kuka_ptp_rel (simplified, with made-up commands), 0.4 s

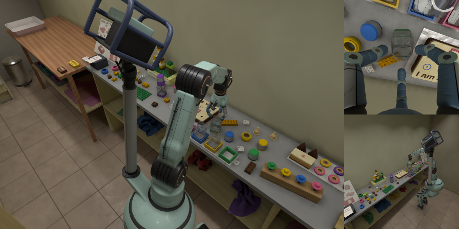R joints -17 10 104 -4 57 -60, 416 130 131, 0 0 -100, 19 98 0, 56, tips 0 -36 146, 31 18 147, -31 18 146. Torso joints 215. Base. Camera -363 -451 1001, 46 58 -67, 76 -65 -5

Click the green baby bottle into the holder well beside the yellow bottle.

PTP_REL {A1 0.00, A2 1.36, A3 1.37, A4 -0.11, A5 -2.74, A6 0.20}
GRIP(41.5)
SET_thumb({thumb_x 0.0, thumb_y 4.5, thumb_z 0.0})
SET_index({index_x -5.2, index_y -3.0, index_z 0.0})
SET_middle({middle_x 2.9, middle_y -1.6, middle_z 0.0})
